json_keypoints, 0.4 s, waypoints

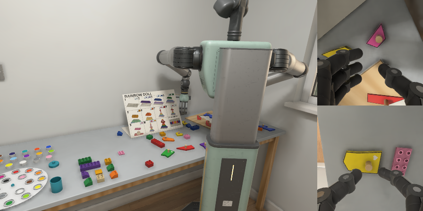R 299 -225 58, 5 4 -100, 79 61 6, 24, tips 0 -22 145, 23 98 133, 0 20 147, -23 101 131. L 570 161 77, -6 0 -100, 99 -15 -6, 24, tips 0 22 145, 23 -20 146, 0 -20 146, -23 -20 146. Base. Camera -989 345 608, 95 1 -30, 2 -100 3
{"right": {"points": [293.3, -229.3, 177.3, 281.9, -238.0, 56.2, 316.4, -211.1, 58.9], "thumb": [0.0, -21.6, 144.7], "index": [23.0, 97.9, 133.3], "middle": [0.0, 19.9, 146.8], "ring": [-23.0, 101.0, 130.7]}, "left": {"points": [577.4, 161.0, 196.8, 591.3, 158.2, 75.6, 548.1, 164.7, 78.4], "thumb": [0.0, 21.8, 144.9], "index": [23.0, -20.0, 146.2], "middle": [0.0, -19.5, 146.3], "ring": [-23.0, -19.6, 146.3]}, "base": [0.0, 0.0, 0.000]}

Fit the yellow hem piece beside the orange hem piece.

{"right": {"points": [293.4, -229.5, 177.2, 281.5, -238.6, 56.1, 316.8, -211.0, 58.8], "thumb": [0.0, -21.4, 144.6], "index": [23.0, 102.8, 128.5], "middle": [0.0, 20.0, 146.8], "ring": [-23.0, 103.2, 128.5]}, "left": {"points": [591.1, 193.5, 182.7, 605.8, 193.2, 61.5, 561.3, 191.5, 64.3], "thumb": [0.0, 21.7, 144.9], "index": [23.0, -20.7, 146.5], "middle": [0.0, -20.4, 146.7], "ring": [-23.0, -20.7, 146.6]}}
